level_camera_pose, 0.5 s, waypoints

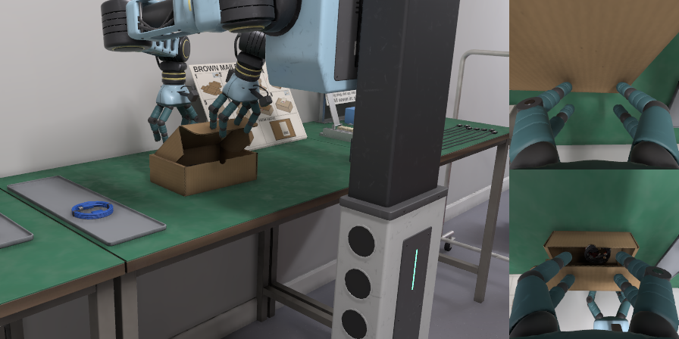R -49 261 1296, -26 93 27, -72 0 -70, 60, tips 19 -38 131, 19 38 131, -19 38 131, -19 -37 131. L -198 310 1394, 0 100 0, -72 0 -69, 60, tips 19 38 131, 19 -38 131, -19 -38 131, -19 38 131. Base. Camera 426, 1 27 96, 100 -3 0
R488565574474593527428500430060t500500500i500500500m500500500r500500500 L451578599500600500428500431060t500500500i500500500m500500500r500500500 B500500500

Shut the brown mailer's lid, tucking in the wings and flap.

R487568574475593528427500432060t500501500r500499501 L451578598500600501428500430058t500498499m500499500r500501500
